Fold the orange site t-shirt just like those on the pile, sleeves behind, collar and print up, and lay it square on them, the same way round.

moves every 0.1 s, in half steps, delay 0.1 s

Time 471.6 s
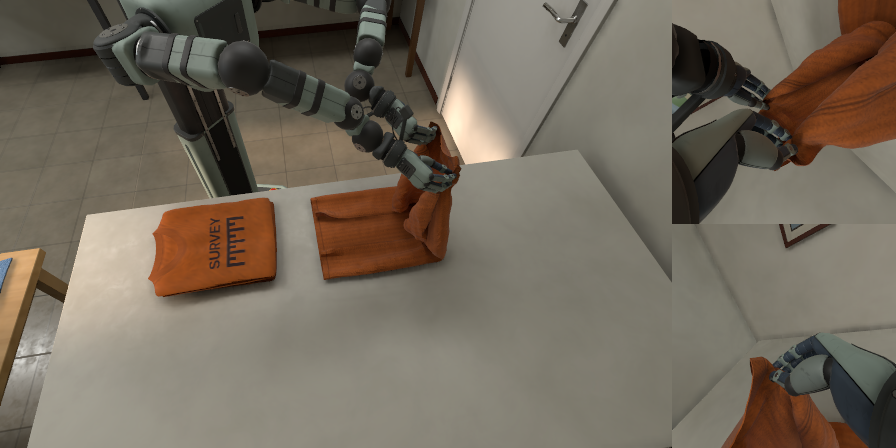C558 R555662378591538515517500401001t513534603i517548605m502547605r489544603e451603393 L547660410589542516483500598000t515462602i518449606m501453605r489458602e516626497

R479518497 L477518496
R477520496 L476520498
R476522498 L474520497
R474522497 L472522496500502500500
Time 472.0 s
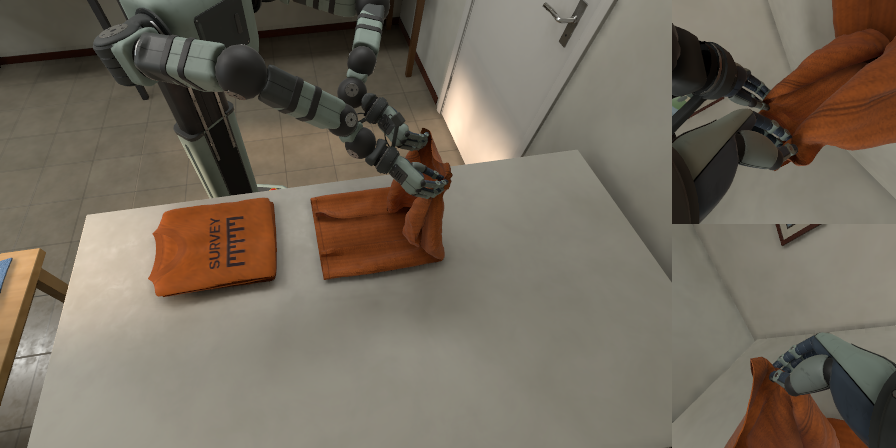C558 R551667377591538515517500401001t513534603i517548605m502547605r489544603e450604391 L543665409589542516483500598000t515462602i518449606m501453605r489458602e515628495

R472524496 L472524496
R471528498 L471526498
R471528495 L470528497
R471528495 L468528496
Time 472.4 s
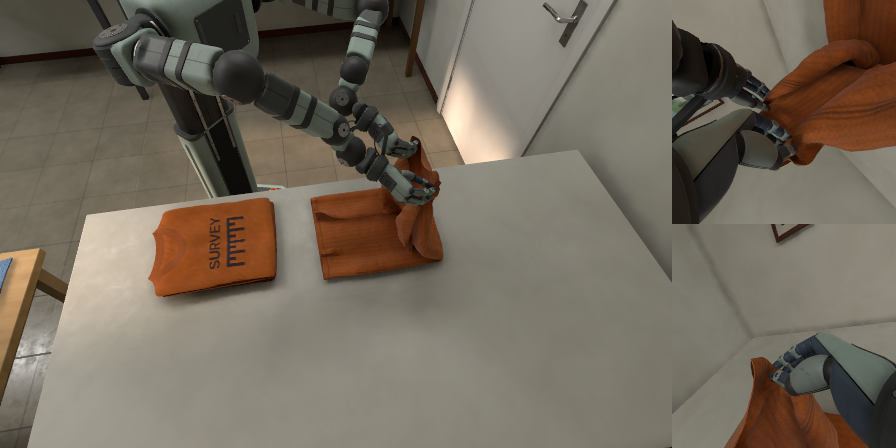C558 R545673376591538516517500401001t513534603i517548605m502547605r489544603e449606388 L537671408589542515483500599000t515462602i518449606m501453605r489458602e515629492

R470530497 L468530496
R470532497 L468532496
R468532496 L468532496
R468532496 L468532496
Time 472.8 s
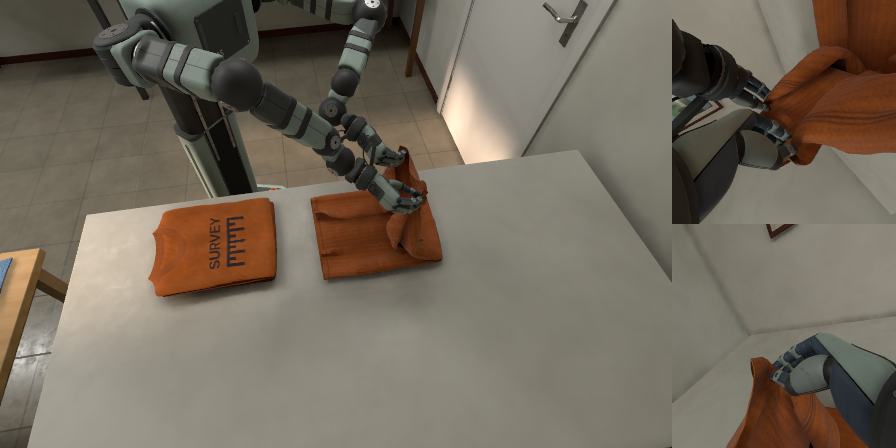C558 R539680375591538516517500401001t513534603i517548605m502547605r489544603e448608386 L531678407589542515483500599000t515462602i518449606m501453605r489458602e513631487

R468532496 L465534497
R468534496 L465534497
R468532496 L468532496
R468530496 L468530496
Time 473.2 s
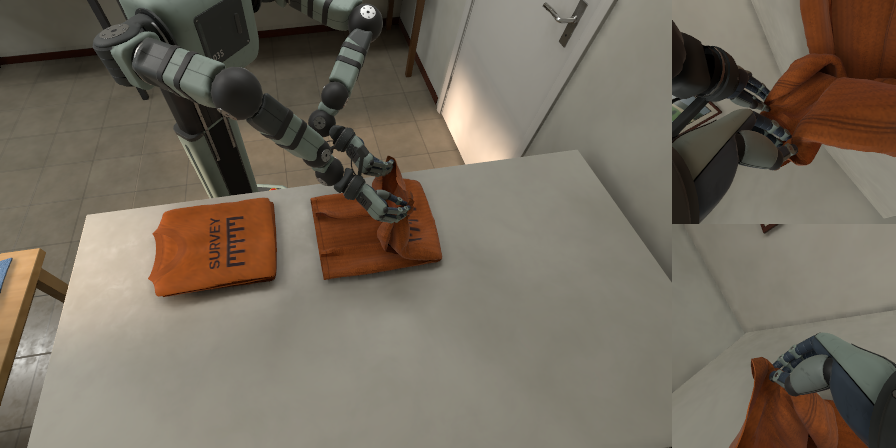C558 R532688373591538516517500401001t513534603i517548605m502547605r489544603e448611385 L524686406589542515484500599000t515462602i518449606m501453605r489458602e510634482

R470532497 L468530496
R471530498 L470528497
R472526496 L471526498
R474526497 L471526498
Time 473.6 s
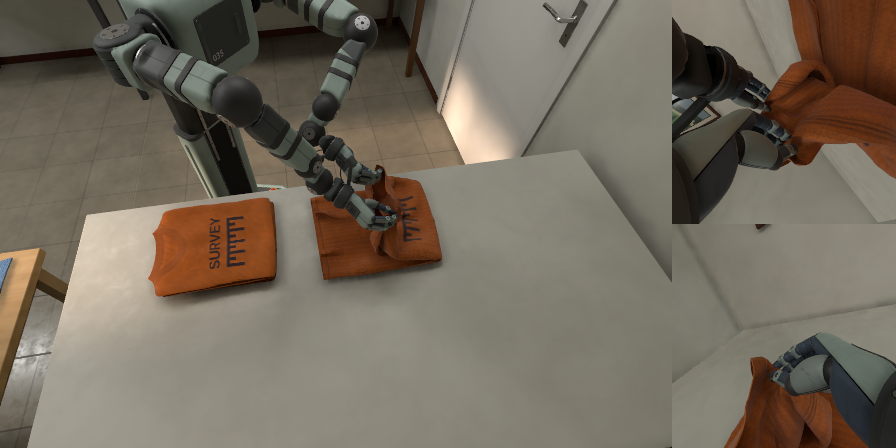C558 R526695372591538516517500401001t513534603i517548605m502547605r489544603e447615384 L517693405589542515484500599000t515462602i518449606m501453605r489458602e507637477

R476522498 L474524497
R478520499 L476522498
R480518498 L478518499
R482516499 L482514499
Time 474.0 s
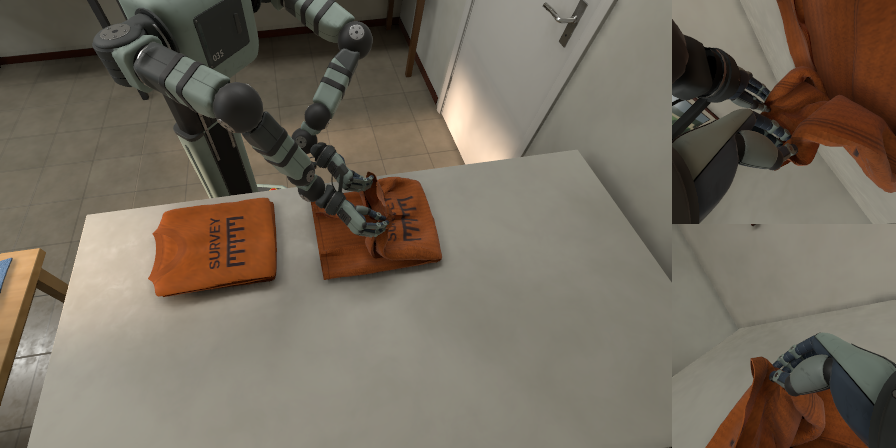C558 R521700372591538516517500401001t513534603i517548605m502547605r489544603e447618384 L512699404589542515484500599000t515462602i518449606m501453605r489458602e503640474

R488508500 L490508501
hold
hold
hold
hold
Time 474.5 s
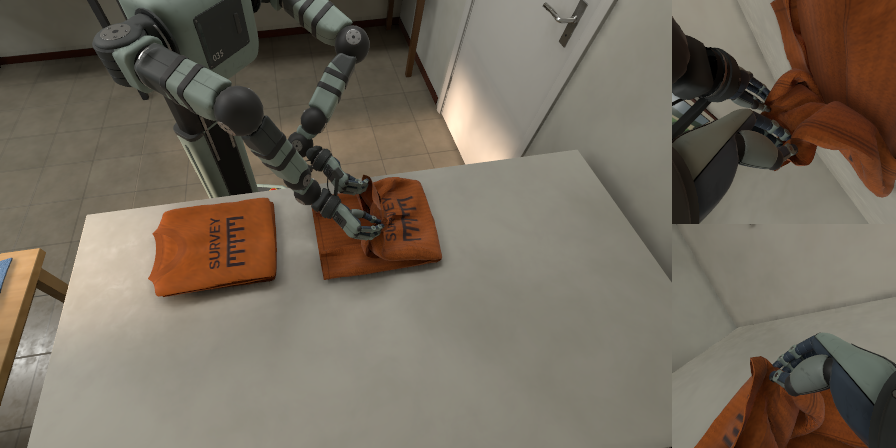C558 R519702371591538516517500401001t513534603i517548605m502547605r489544603e447619384 L510700404589543515484500599000t515462602i518449606m501453605r489458602e503641473

R501498503
R503498504 L501498503
hold
hold
hold
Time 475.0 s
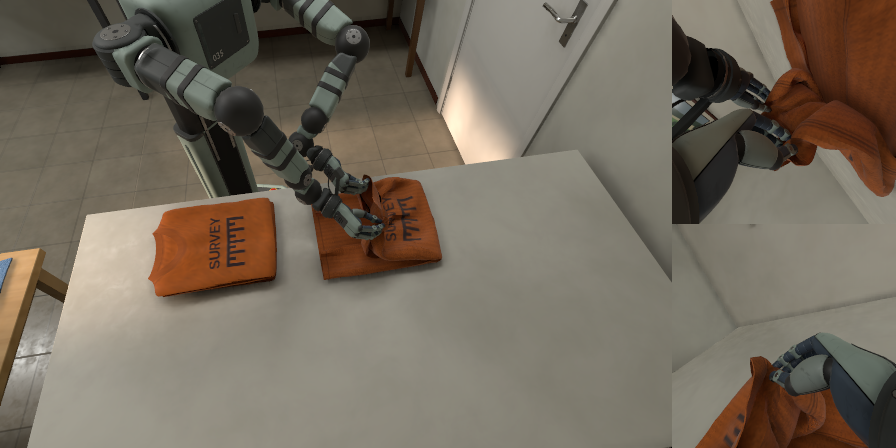C558 R520702372591538516517500401001t513534603i517548605m502547605r489544603e447619384 L511700404589542515484500599000t515462602i518449606m501453605r489458602e503641473

L499498502
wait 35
R497500501 L497500501
R493504501501500498500 L494504499501498498500
R488508500 L489510499
R484512500 L484514500
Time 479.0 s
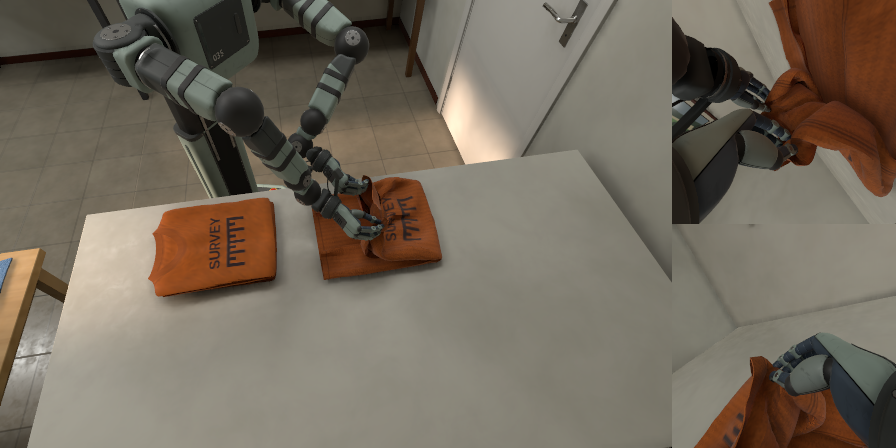C558 R519703371592537516517500401001t513534603i517548605m502547605r489544603e447620384 L510701403589542516483500598000t515462602i518449606m501453605r489458602e502642472

R480516498 L478516499
R480518498 L476516498
R478518499 L476518498
R478518499 L476520498
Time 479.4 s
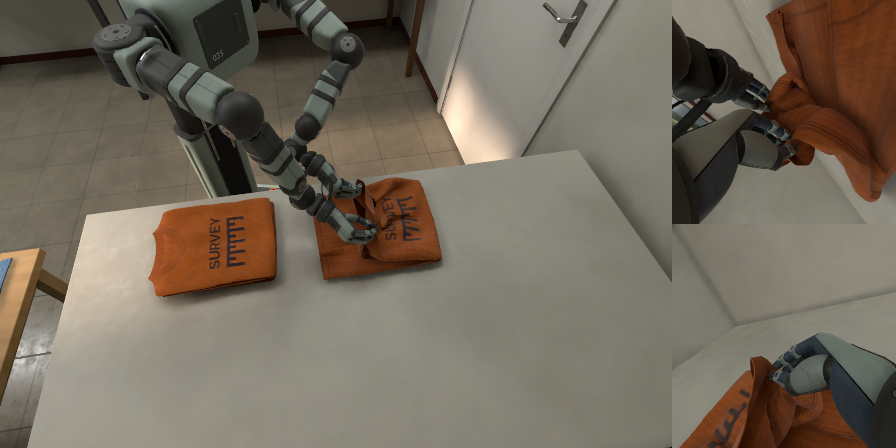C558 R514707371592537516517500401001t513534603i517548605m502547605r489544603e447623384 L505706403589542516483500599000t515462602i518449606m501453605r489458602e498645470

R476520498 L476522498
R476522498 L474522497
R479522497 L473522499
R480520498 L473520499
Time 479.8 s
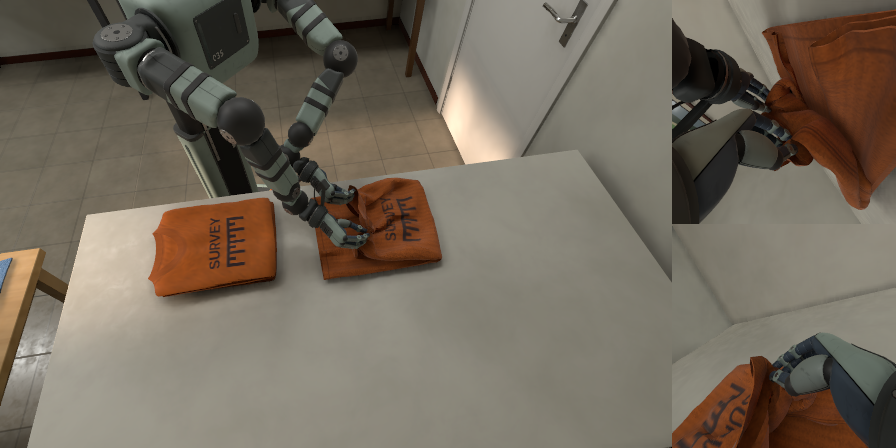C558 R510712370592537516517500401001t513534603i517548605m502547605r489544603e446627385 L499711402589542516483500598000t515462602i518449606m501453605r489458602e494648466

R478520499 L478520499
R479518500 L478520499
R480518498 L479518497
R483516497 L480516498
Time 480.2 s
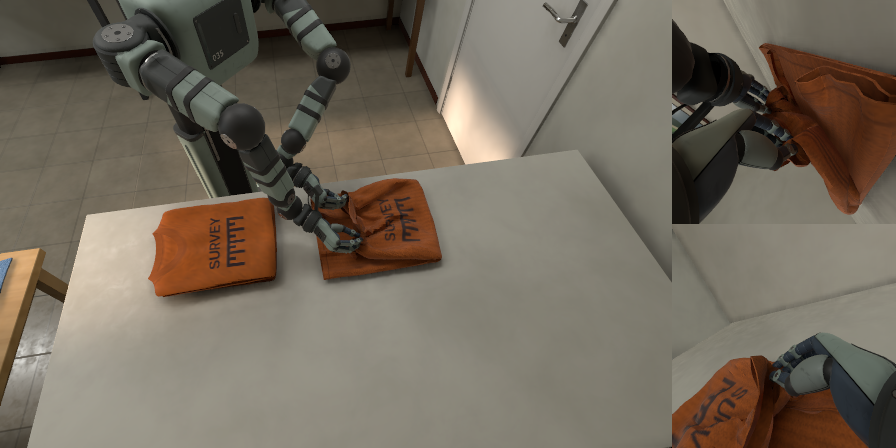C558 R505717369592537516517500401001t513534603i517548605m502547605r489544603e446630385 L495715401589542516483500598000t515462602i518449606m501453605r489458602e489651464

R484516500 L480514498
R486512501 L484512500
R488510500 L486510501
hold
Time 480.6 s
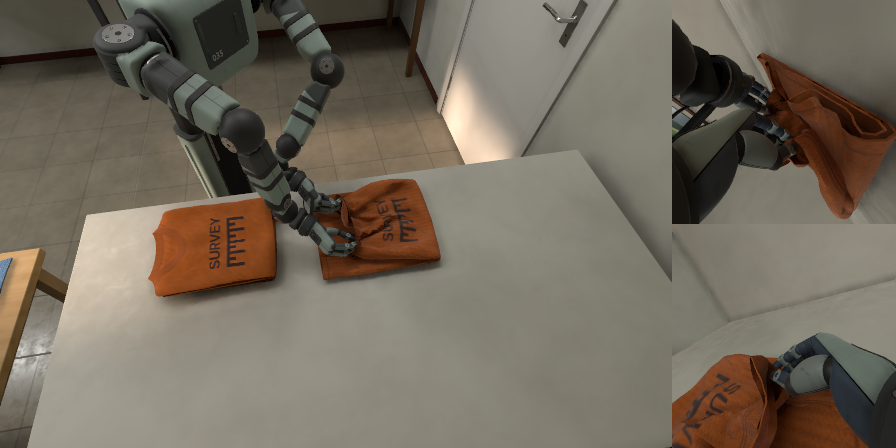C558 R502720369592537516517500401001t513534603i517548605m502547605r489544603e445633385 L491718400589542516483500598000t515462602i518449606m501453604r489458602e486653462

hold
hold
L499500502
L499500502
hold
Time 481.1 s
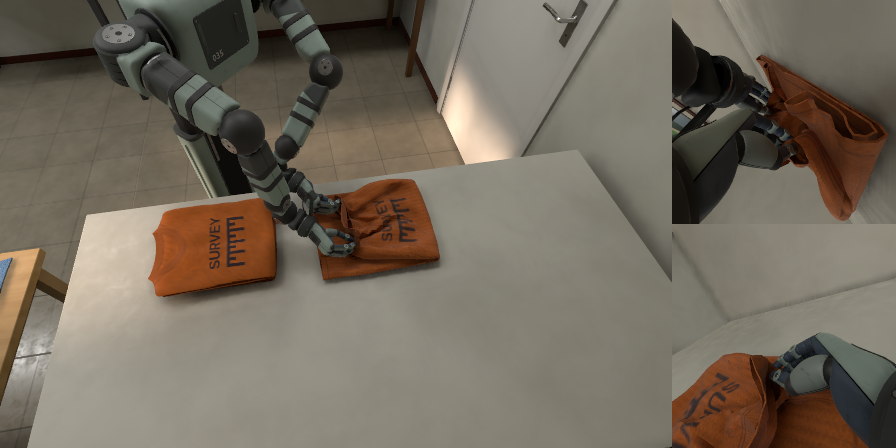C558 R502720369592537516517500401001t513534603i517548605m502547605r489544603e445634385 L491719400589542516483500598000t515462602i518449606m501453604r489458602e485653462

hold
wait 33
Rt505532481i499478489m502490495 L498498503497500501500t503471481i498524488m503510495r500499500
R500498500499500502500t502518492i500488495m501496498r501503500 L500498504t500486493i499514494m502503498r500495500
R499498497t500499500i500500499m501503500r501507499 L500498504t498505500i499502498m501497500r500493500
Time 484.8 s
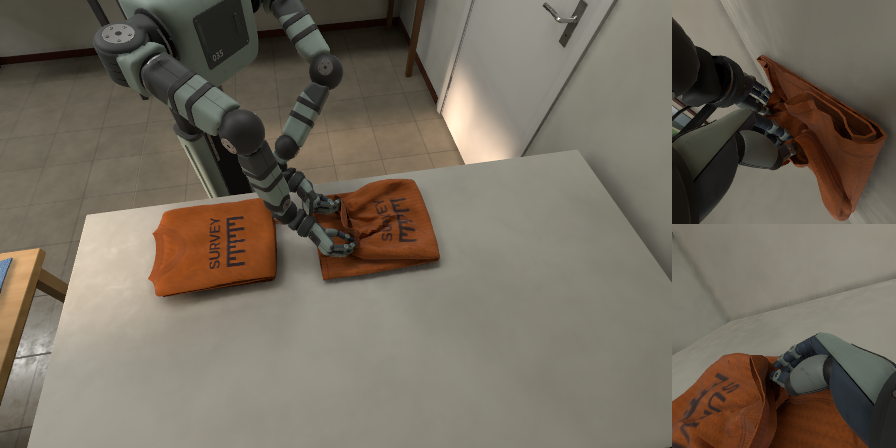C558 R502720368591537516517500401001t514534603i518548606m504547605r489544603e445633385 L491719400589542515483501598000t515462602i518449606m503452605r489457602e486653462

R499498497t499491501i500505500m500506500r501507499 L499498506500502500500t497512502i499498499m500494500r500492500
R499498497t499490501i499506500m500506500r500507500 L498498508t497514502i500497499r500492500
R498498495t499494501i500502500m500501500r500502500 L495498509t498509502i500498500m501498501r500496500
R497498494t500496500i500502500m500502500r500503500 L492500509t500505501i500497501m500497501r500495500
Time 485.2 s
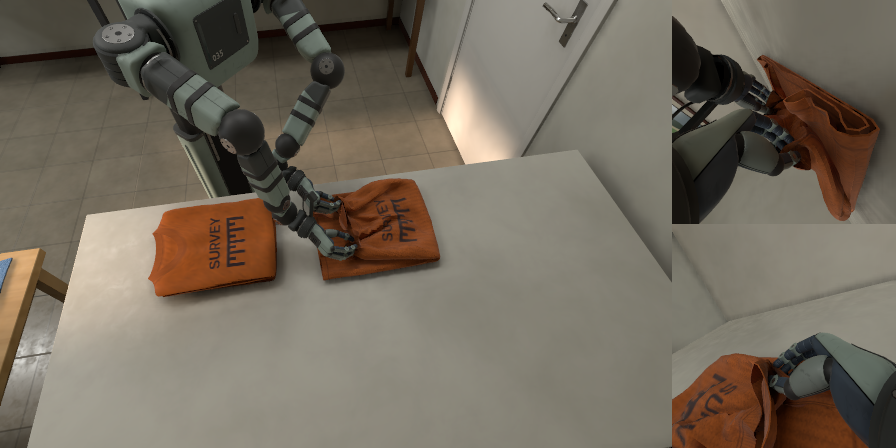C558 R502720367591538516517500401014t513526604i517553605m504553605r490552602e445633385 L491719402589542515484501599015t512475604i518447605m503447605r489448602e487652463

R495498493t500498500r500503500 L492500509r500497500
R495498493t500495500i500505500m500505500r500506500 L492498509t500504500i500495500m500495500r500494500
R494498490t500499500i500502500m500502500r500502500 L491498511t500500499i500499500m500499500r500499500
R492498489t500496500i500504500m500504500r500504500 L490498513t500503500i500497500m500497500r500497500
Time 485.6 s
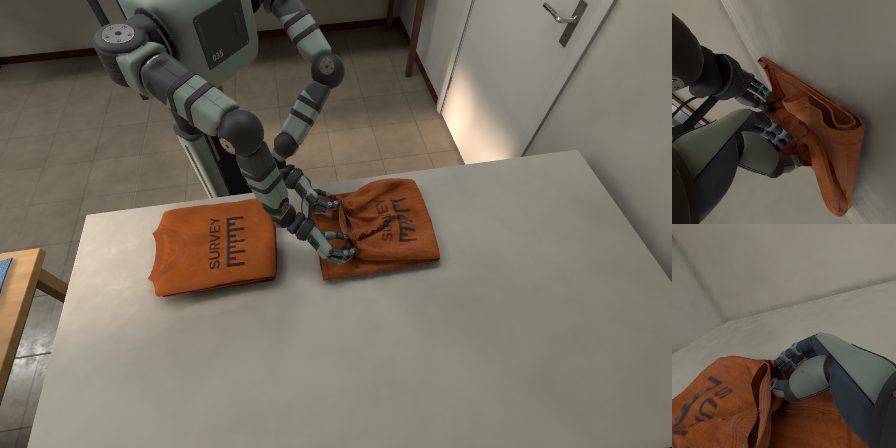C558 R501720365591538516517500401021t513522604i518556605m504556605r490557602e445633385 L489719403589542515484501599022t512478605i517444605m503443605r489443602e487653464

R491498488t500498500i500502500m500502500r500502500 L489500515t500501500i500499500m500499500r500499500
R490498485t500495500i500505500m500505500r500505500 L487500515t500505500i500496500m500496500r500496500
R488498484t500499500i500502500m500501500r500501500 L484498516t500501500i500499500m500499500r500499500
R485498485t500496500i500504500m500504500r500504500 L482498515t500504500i500496500m500497500r500497500
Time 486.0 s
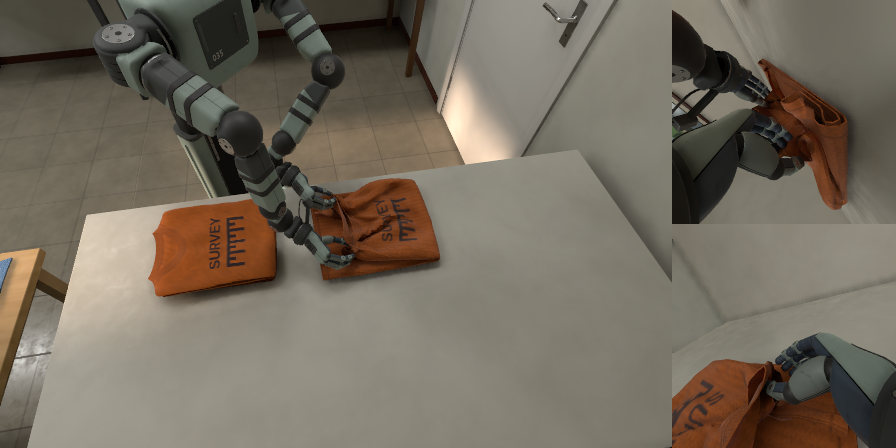C558 R499720361591538516517500401028t513519604i518560605m504560605r490560602e444633384 L486719406589542514484501599027t512481604i518441606m503441606r489440602e487654464

R484498484t500494500i500506500m500506500r500506500 L482498515t500506500i500494500m500494500r500494500
R484498484t500492500i500507500m500508500r500508500 L481500514t500508500i500492500m500492500r500492500
R482498483 L479500513
R481500485 L477498512
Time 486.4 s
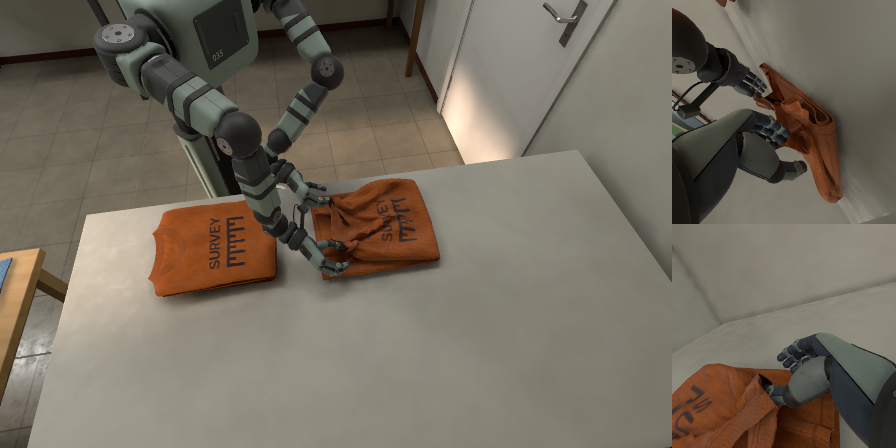C558 R496720357591538516517500401042t512512604i518566605m503567605r489567602e444633383 L482719409589542515484501599041t512487604i518434606m503433606r489433602e486656465

R480500487 L477498512
R480498487i500501500 L480498512
R482496488 L480500512
R484498491 L482500508
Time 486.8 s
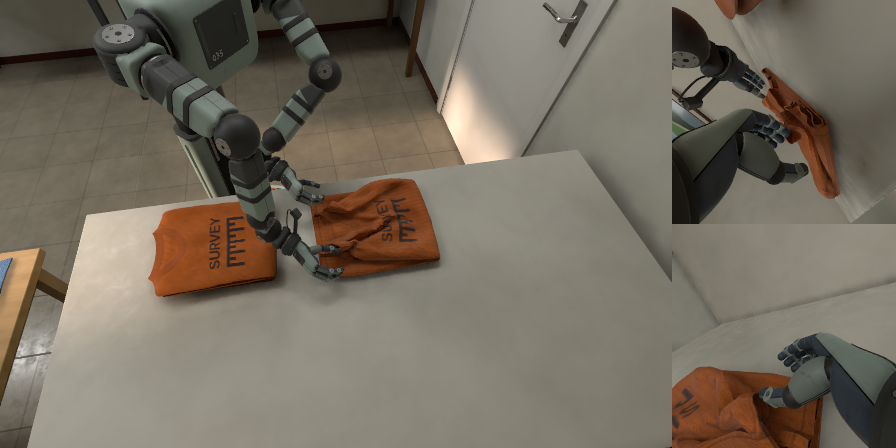C558 R492720353591538516517500401044t512511604i518567605m503568605r489568602e443634382 L477719411589542515484501599043t512488604i518433606m503433606r489432602e484657465

R488498493 L484498507
R490498497
hold
L499500502
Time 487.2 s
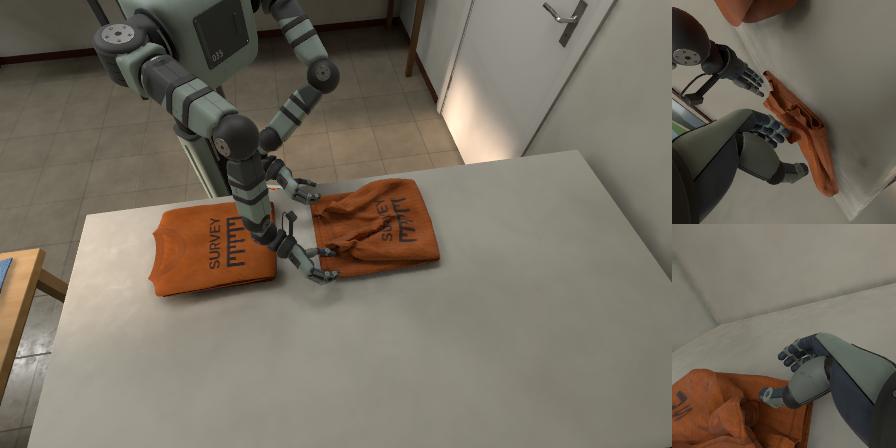C558 R490720352591538516517500401044t512511604i518568605m503568605r489568602e443634382 L475719412589542515484501599043t512488604i518433606m503433606r489432602e484658465

R501498503
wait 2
R499498502
Re491500488
Re480504475
Re474506469 L499498502
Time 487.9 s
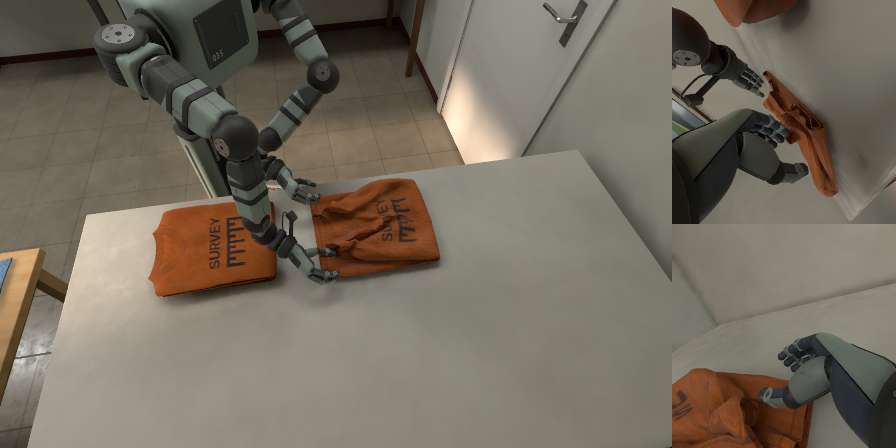C558 R490720352591538515517500401044t512511604i518568605m503568605r489568602e441634380 L475719412589542514484501599043t512488604i518433606m503433606r489432602e483658465

R497498501500500500500e473508471
Re469508469
R499498502e466512470
R499498502500500500500e466514472
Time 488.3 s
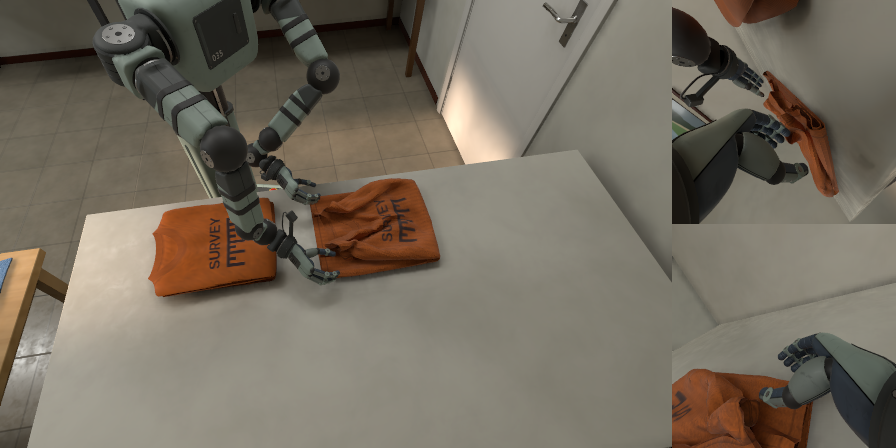C558 R490721352591538516517500401044t512511604i518568605m503568605r489568602e434636373 L475719412589542515484501599043t512488604i518433606m503433606r489432602e483658465

Re463516472
Re458516472
Re458520477
Re459520479
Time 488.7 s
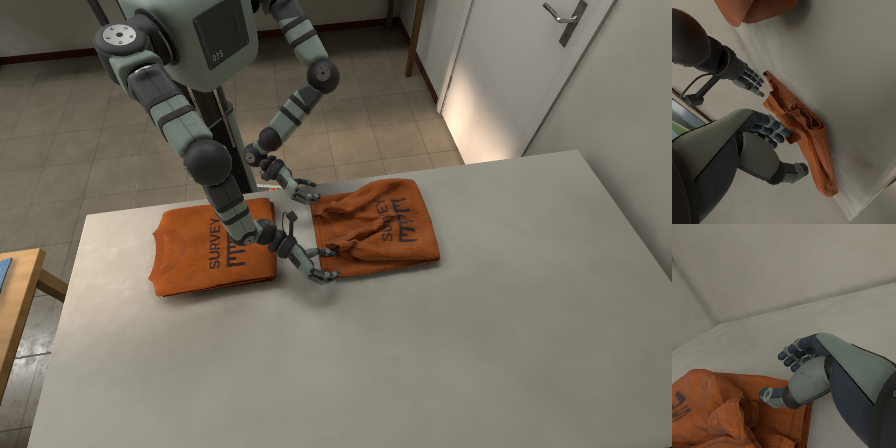C558 R490720352591538516517501401044t512511604i518568605m503568605r489568602e426640367 L475719412589542515484501599043t512488604i518433606m503433606r489432602e484658465

Re456522480
R499498502e455524482
Re455524486
Re457524490
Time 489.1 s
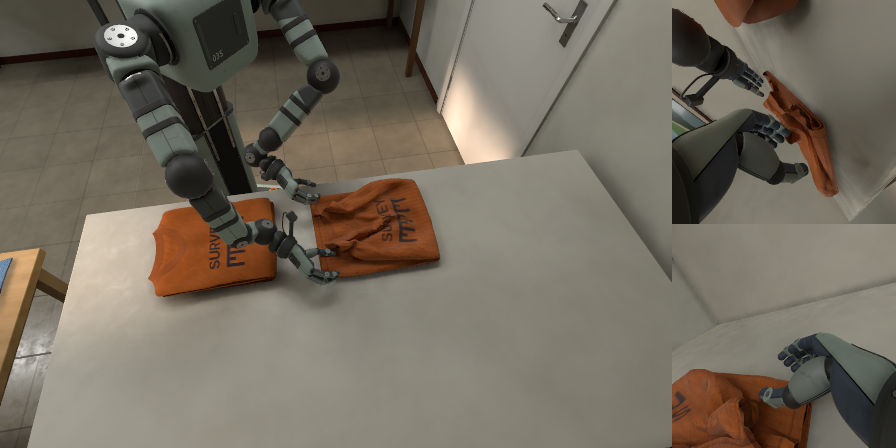C558 R490720352591538516517500401044t512511604i518568605m503568605r489568602e416644363 L475719412589542515484501599043t512488604i518433606m503433606r489432602e484658465

Re458526493
Re457526494
R498494503e463518496 L501494503
R498482503497500501500 L501482503502500501500
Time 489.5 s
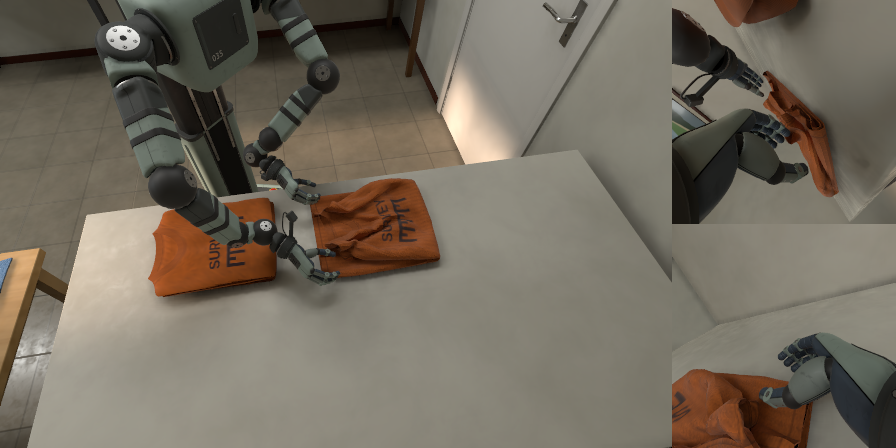C558 R490720352591538516517500401044t512511604i518568605m503568605r489568602e407649361 L475719412589542515484501599043t512488604i518433606m503433606r489432602e484658465

R500472504497498501500 L502476505501502503500
R502470508496494503500 L502476508501504503500
R503472511494492503500 L502474508502504505500
R505472512492490502500 L501474510503506506500
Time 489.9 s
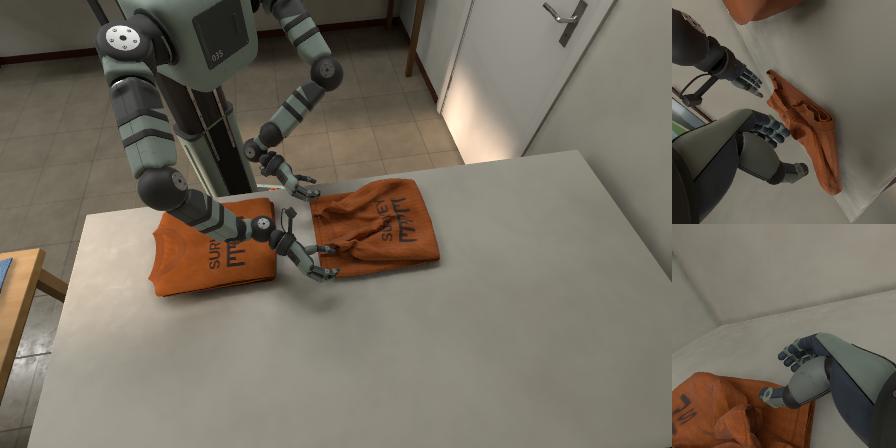C558 R490715353590540518520498402044t512511604i518568605m503568605r489568602e406644359 L475714412589544513486499599043t512488604i518433606m503433606r489432602e488656468

R506474515491488504500 L502476513505508507500e530484517
R507474516490486506500 L504478514504508509500
R508476518488484505500 L506478515503510511500
R509478521485482506500 L505480516505512512500
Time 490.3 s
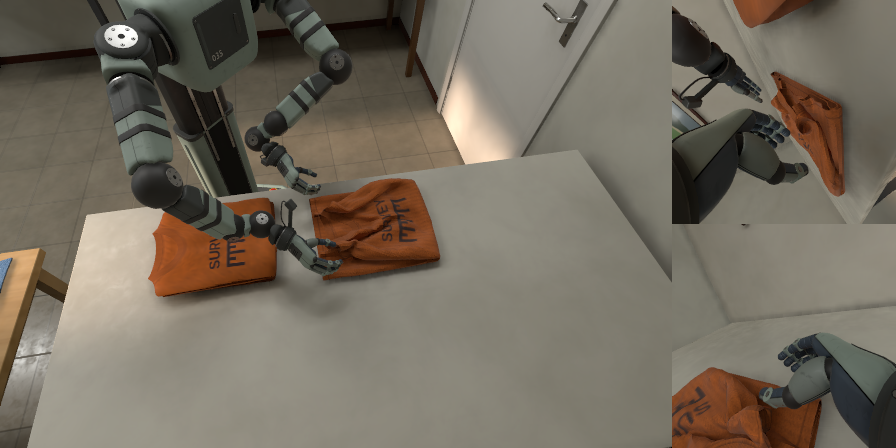C558 R492709356587544523529492405044t512511604i518568605m503568605r489568602e406639357 L476709415586550509492495600043t512488604i518433606m503433606r489432602e495653472

R511478522484480507500 L504480518505512512500
R510482524484478507500 L505484519507512513500
R511484525484478507500 L507486520507514513500
R513486526482476508500 L506488522507514516500
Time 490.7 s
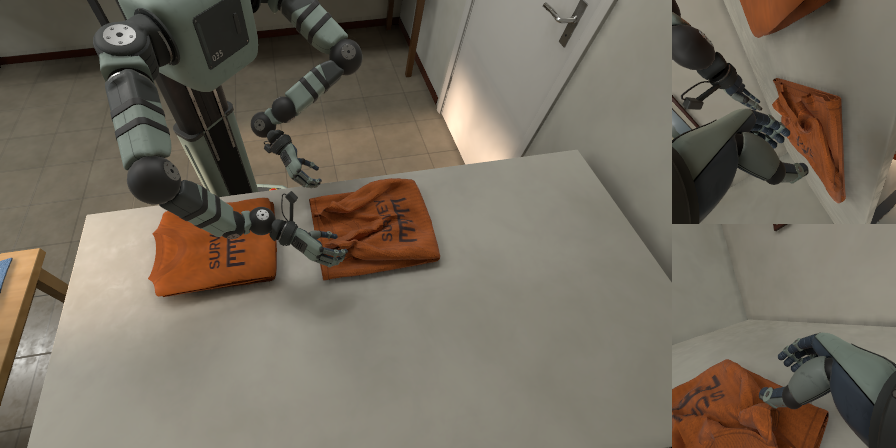C558 R494706361580551531545483412044t512511604i518568605m503568605r489568602e408633355 L477706418582558504502490599043t512488604i518433606m503433606r489432602e501651481

R512490527482474508500 L506490522506516517500
R514492528482474508500 L506494522506516517500
R514492528481474510500 L508496523506516517500
R516494529479474509500 L508498523508516518500
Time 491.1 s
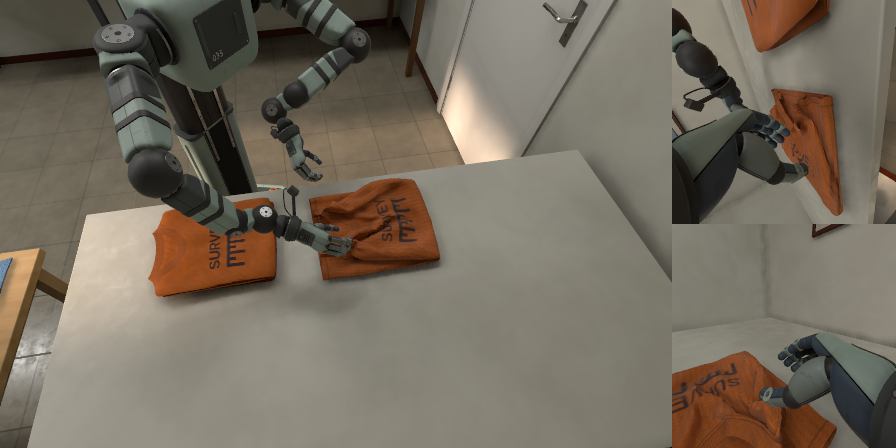C558 R497704367570561538562475426044t512511604i518568605m503568605r489568602e412628356 L478704422573568498516486598043t512488604i518433606m503433606r489432602e507651494

R515496531478472511500 L506496522508518518500
R515496531478472511500 L505496524506518517500
R515496531479472509500 L508496523506518517500
R515496531481472510500 L510498524509518517500
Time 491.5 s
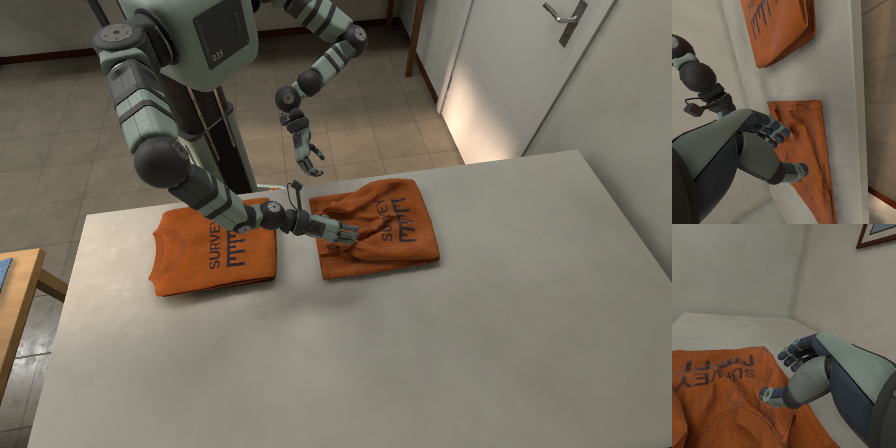C558 R500704373556572540578469446044t512511604i518568605m503568605r489568602e418622357 L480704427563578493531484593043t512489604i518433606m503433606r489432602e500664513

R516496532478470511500 L511498525511518518500
R515498531478470511500 L511496522510518519500
R516498532478472511500e528478516 L511498522508516518500
R515496534478472511500 L510496524508516518500
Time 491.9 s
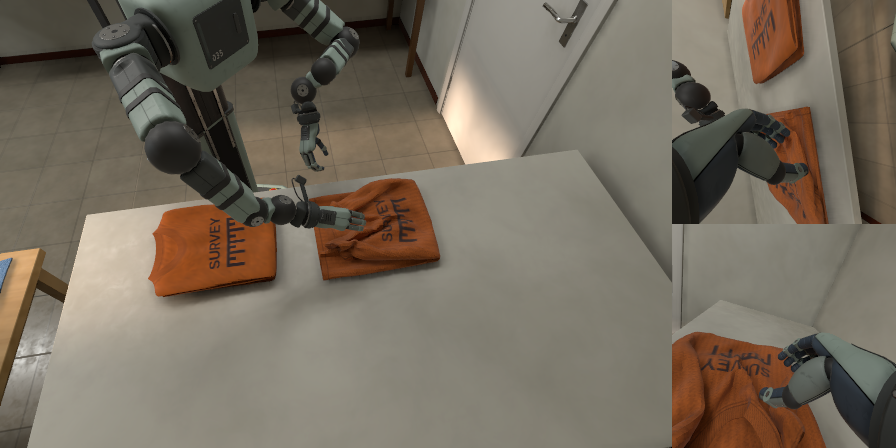C558 R503704380541582539590469470044t512511604i518568605m503568605r489568602e424616361 L482704431550586490547483587043t512489604i518433606m503433606r489432602e500663517

R513496535479472509500 L508496523508518518500
R514496533479472509500 L509496521508518518500e522468517
R515496531478472511500 L509498521508518518500e523466515
R515496531479472509500 L507496520508518518500
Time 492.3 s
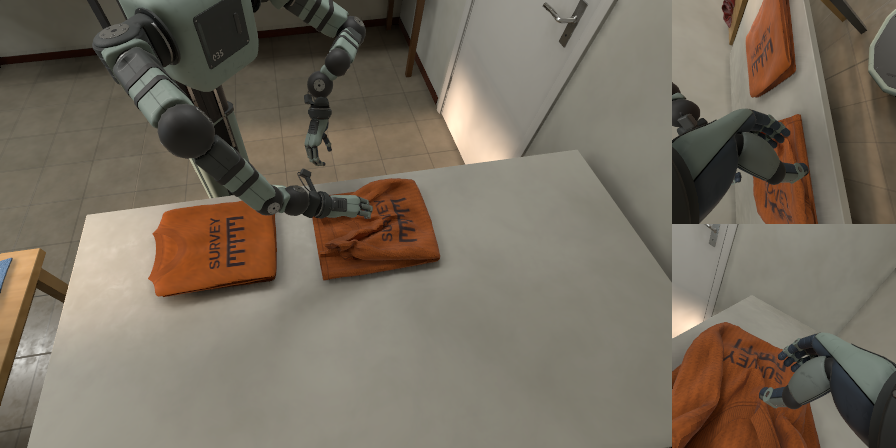C558 R506704387527591532596473496044t512511604i518568605m503568605r489568602e432610366 L484704436536593490560485578043t512489604i518433606m503433606r489432602e505656521

R513498530481474510500 L507496520508516518500
R511498529481476510500 L506496517506514517500e515474506
R511496529482476508500 L506498517507516516500e516472504
R509498528484476507500 L506498517506514515500e511480501
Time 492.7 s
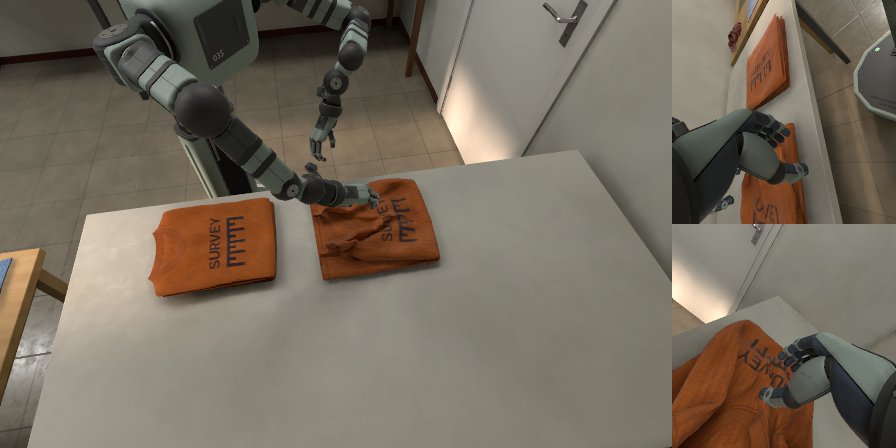C558 R509704393515596522596481519044t512511604i518568605m503568605r489568602e439606374 L485704441522597493571489569043t512489604i518433606m503433606r489432602e508651522

R510498526484478507500 L505498516506512515500e508486498
R510498524484480507500 L504498514507512513500e511480492
R508498523485482506500 L505498512505512512500e512476491
R505498519487482507500 L505500512505512512500e511480492
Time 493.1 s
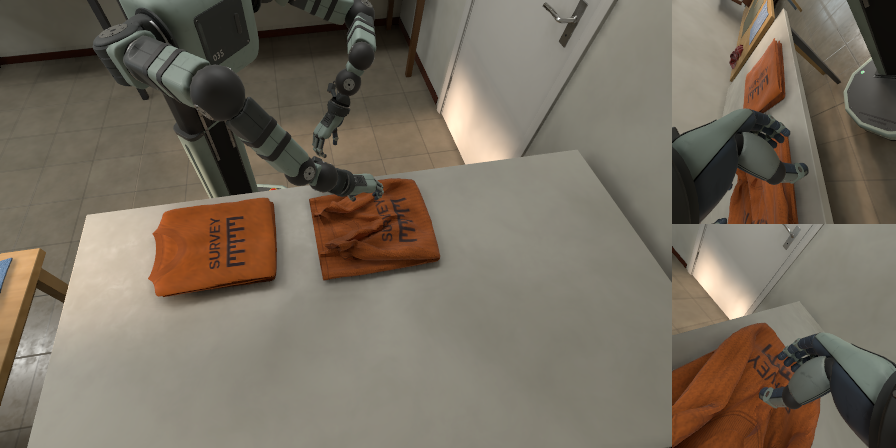C558 R511704398507599512593489536044t512511604i518568605m503568605r489568602e444603381 L486704444511599496579494561043t512489604i518433606m503433606r489432602e510646522

R505498519488484505500 L502500513506510510500e509484491
R505498516489488503500 L501498510505508507500e508486491
R504498514491488504500 L501498507503508506500e506490490
R503498511494490503500 L500498504503506506500
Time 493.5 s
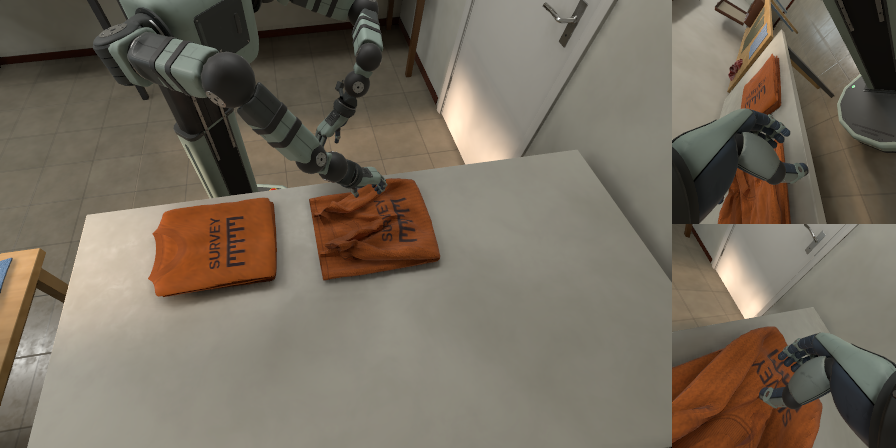C558 R513704401502600504588497547044t512511604i518568605m503568605r489568602e447602386 L487704447503600499584498555043t512489604i518433606m503433606r489432602e512643521

R501498507496494503500 L500498504502504505500e507488492
R497498505497496501500 L500500504501502503500
R498498503497496501500
Le503492495
